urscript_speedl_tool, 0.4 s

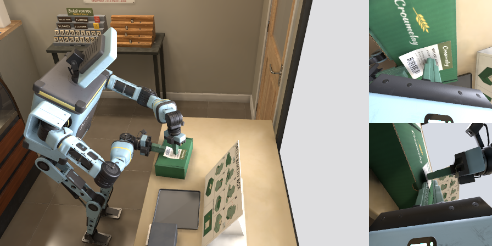R -141 1160 1269, 97 13 -20, 13 -99 -3, 13. L -73 1166 1255, 1 99 -11, 77 -8 -63, 0. Base. Camera 1259, -1 61 79, 100 2 0

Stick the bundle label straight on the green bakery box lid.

speedl(in_tool([-0.005, -0.071, -0.094, -0.01, 0.21, -0.03]), a=5) # right
rq_move(225) # right
speedl(in_tool([0.002, 0.001, 0.002, 0.00, 0.00, 0.00]), a=5) # left
rq_move(255) # left
set_base([0.000, 0.000, 0.000])
